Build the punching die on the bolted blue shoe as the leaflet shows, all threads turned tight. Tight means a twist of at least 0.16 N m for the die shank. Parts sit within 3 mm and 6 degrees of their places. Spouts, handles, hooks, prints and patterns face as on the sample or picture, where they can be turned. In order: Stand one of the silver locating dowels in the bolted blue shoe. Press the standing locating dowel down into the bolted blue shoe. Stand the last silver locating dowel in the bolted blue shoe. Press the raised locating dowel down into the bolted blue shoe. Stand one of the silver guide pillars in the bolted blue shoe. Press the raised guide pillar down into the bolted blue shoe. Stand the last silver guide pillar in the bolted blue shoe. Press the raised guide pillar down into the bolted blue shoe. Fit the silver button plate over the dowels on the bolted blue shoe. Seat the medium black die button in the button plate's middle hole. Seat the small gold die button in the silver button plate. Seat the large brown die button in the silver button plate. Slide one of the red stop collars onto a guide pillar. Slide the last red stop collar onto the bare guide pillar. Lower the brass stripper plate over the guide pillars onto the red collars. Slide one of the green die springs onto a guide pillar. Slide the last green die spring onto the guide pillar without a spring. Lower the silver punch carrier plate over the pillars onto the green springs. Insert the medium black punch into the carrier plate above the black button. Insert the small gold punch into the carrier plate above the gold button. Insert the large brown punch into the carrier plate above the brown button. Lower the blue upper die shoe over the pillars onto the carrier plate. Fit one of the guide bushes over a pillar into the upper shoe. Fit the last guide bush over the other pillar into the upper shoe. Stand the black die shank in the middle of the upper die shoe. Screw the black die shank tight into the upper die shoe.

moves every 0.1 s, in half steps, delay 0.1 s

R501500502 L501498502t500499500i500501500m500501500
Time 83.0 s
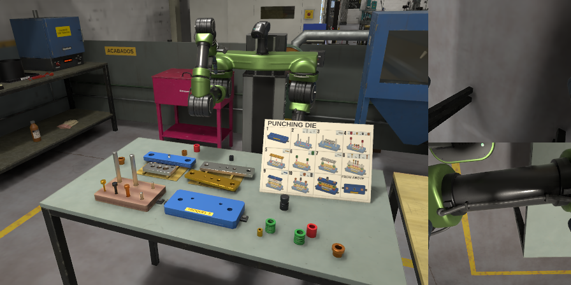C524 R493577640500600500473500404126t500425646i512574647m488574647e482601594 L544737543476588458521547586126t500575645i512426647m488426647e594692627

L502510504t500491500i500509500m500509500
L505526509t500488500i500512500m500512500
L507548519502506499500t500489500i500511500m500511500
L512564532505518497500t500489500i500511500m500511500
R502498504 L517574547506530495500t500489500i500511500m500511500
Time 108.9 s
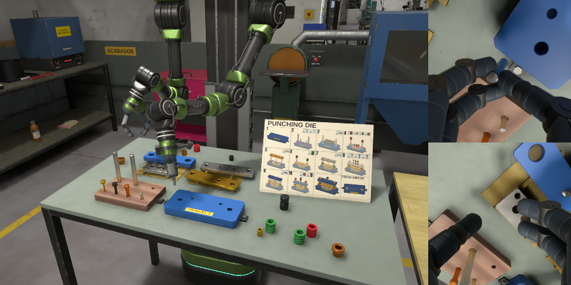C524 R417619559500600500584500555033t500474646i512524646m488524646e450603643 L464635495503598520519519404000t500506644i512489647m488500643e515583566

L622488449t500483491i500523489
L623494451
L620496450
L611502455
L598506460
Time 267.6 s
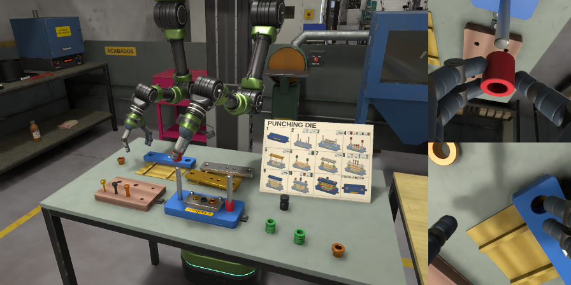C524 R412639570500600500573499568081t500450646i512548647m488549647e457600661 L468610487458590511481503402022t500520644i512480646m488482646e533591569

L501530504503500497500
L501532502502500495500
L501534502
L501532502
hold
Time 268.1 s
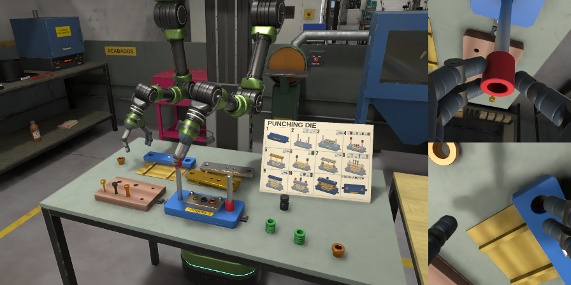C524 R412639570500600500573499568081t500450646i512548647m488549647e457600661 L468615487460591512481505402022t500520644i512480646m488482646e533591569

L501510504
hold
hold
hold
L503516501
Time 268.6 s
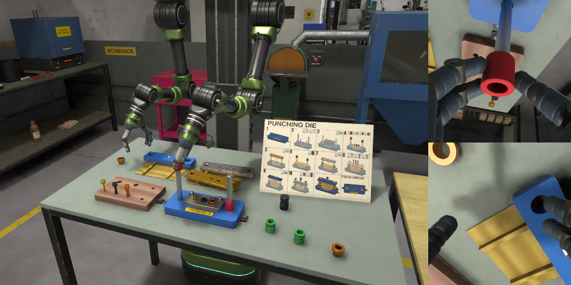C524 R412639570500600500573499568081t500450646i512548647m488549647e457600661 L468618487460591512481505402022t500520644i512480646m488482646e533592570

L503536501
L503562501
L501576502
L501588502t500489497i500510497
L501592504
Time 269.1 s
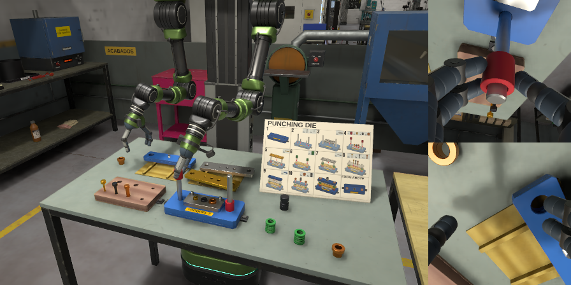C524 R412639570500600500573499568081t500450646i512548647m488549647e457600661 L468629487460591512481505402022t500520644i512480646m488482646e534593572

L503588503
L503580503
L503566501
L503550501
L501530502
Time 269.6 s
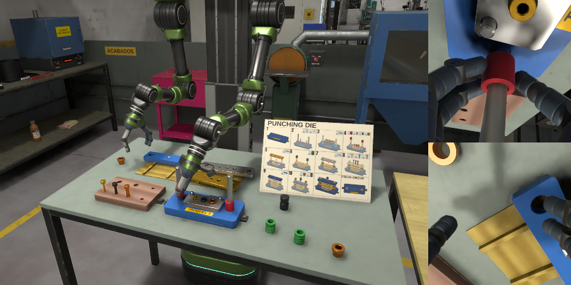C524 R412639570500600500573500568081t500450646i512548647m488549647e457600661 L468646487460591512481505402022t500521645i512481646m488482646e535594573

hold
hold
hold
Lt500492498i500507498m500507498
Lt500497499i500502499m500503499
Lt500501500i500499500m500499500
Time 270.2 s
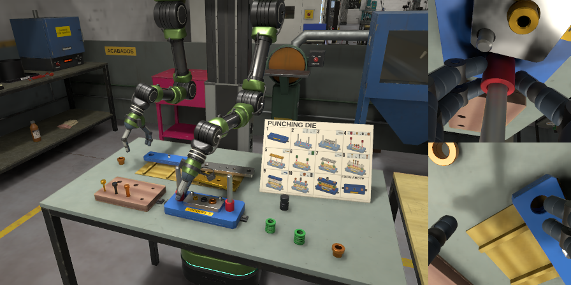C524 R412639570500600500573500568081t500450646i512548647m488549647e457600661 L468648487460591512481505402023t500521645i512480646m488482646e535594573

Lt500502500i500498500m500498500
Lt500503500i500497500m500497500
Lt500504500i500496500m500496500
Lt500506500i500495500m500493500
Lt500504500
hold
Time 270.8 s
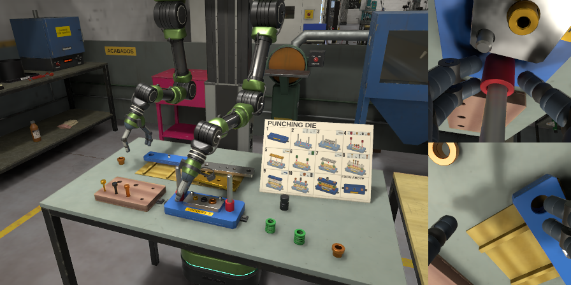C524 R412639570500600500573499568081t500450646i512548647m488549647e457600661 L468649487460591512481505402035t500527645i512475646m488475647e535594573

Lm500499500
Li500499500
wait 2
R519490493498498501500 L503474501t500507500i500493500m500493500
R540482481498496501500 L503448501
R568480464500494500500 L503416501
R589484452500490500500 L501392502
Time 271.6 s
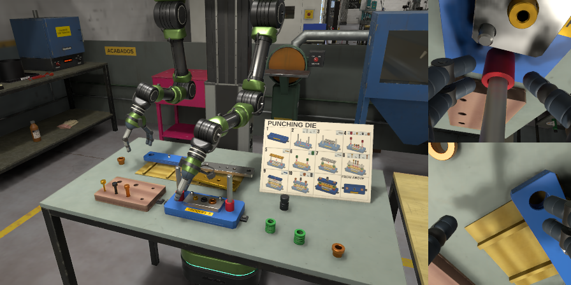C524 R414638569500600500573500569081t500450646i512548647m488549647e456600661 L468646487460591512481505402047t500533645i512469646m488468647e535594573

R605492444500488500500 L501374502m500499500
R617498440500486500500 L501368497
R622502436499486498500 L504380482502496499500
R625504435499486498500 L508402459501492497500
R625506435499486498500 L518434427499482492500
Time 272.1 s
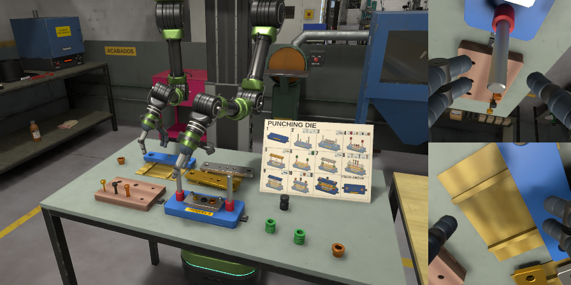C524 R435637558499600500567500574081t500450646i512549647m488549647e449602655 L468622486460591512482505402052t500535645i512466646m488466647e534592570

R625508435499486498500 L529464400498472488500
R623510436499486498500 L543488384499464485500
R623512436499486498500 L553504378498460484500
R623514436500486500500 L568514383500458483500
R624516438500486500500 L577522391500458483500
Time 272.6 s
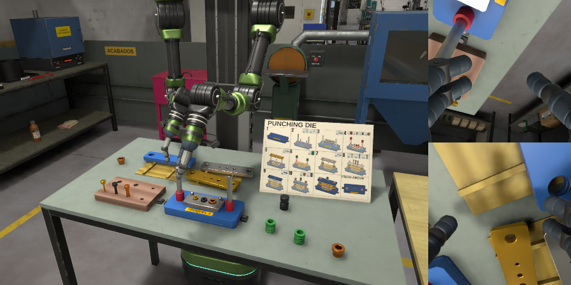C524 R460639544500600500559500581081t500450646i512549647m488549647e449603639 L475614466466594505501505400052t500535645i512466646m488466647e530583557

R622520438500484500500 L591528405500458483500
R618522440499486498500 L602534418500460483500
R606524446499486498500 L613540437502460482500
R590524454499490498500 L620542454505460483500
R567524467499492498500 L625546474505458483500
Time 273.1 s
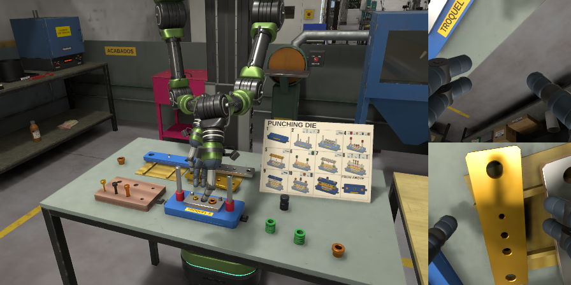C524 R485643530499600500551500586081t500450646i512549647m488549647e458600623 L493621446477597498531505405052t500535645i512466646m488466647e531574545

R545524477 L626548490505458483500
R526516489 L627550509506460483500
R511508496 L625550522507460485500
L622552536510460486500
L616554543510460486500
